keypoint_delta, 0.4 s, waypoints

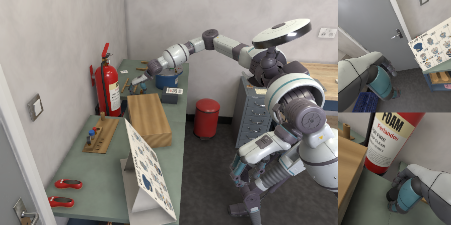R -196 979 1667, -1 100 0, -99 -1 17, 50, tips 21 23 154, 34 93 155, 9 94 155. L 262 624 579, 0 100 0, 95 0 33, 40, tips 21 -27 153, 30 -88 155, 6 -88 154. Base. Camera 1006, 2 56 83, 100 -3 0

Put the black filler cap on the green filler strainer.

R500500500482500503517500497t500510500i500490500m500491500 L500500500504499502495499499t500500500i500500500 B500500500
